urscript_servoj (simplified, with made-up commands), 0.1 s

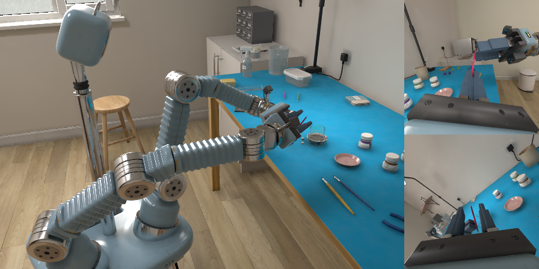R joints -50 61 18 47 61 25 133, 406 487 178, 0 100 0, 79 0 -61, 34. L joints 83 -10 6 111 90 91 42, 351 530 132, 97 -23 7, -20 -93 -30, 4. Torso joints 237. Camera 961 -365 634, -69 57 -45, 65 76 -3
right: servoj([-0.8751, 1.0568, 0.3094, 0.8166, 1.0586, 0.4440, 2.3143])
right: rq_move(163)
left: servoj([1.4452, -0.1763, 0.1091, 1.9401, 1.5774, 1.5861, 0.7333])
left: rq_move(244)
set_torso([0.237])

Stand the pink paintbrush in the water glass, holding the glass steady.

right: servoj([-0.9052, 1.0971, 0.2759, 0.7409, 1.0374, 0.4591, 2.3653])
left: servoj([1.4448, -0.1748, 0.1090, 1.9387, 1.5769, 1.5876, 0.7319])
left: rq_move(254)
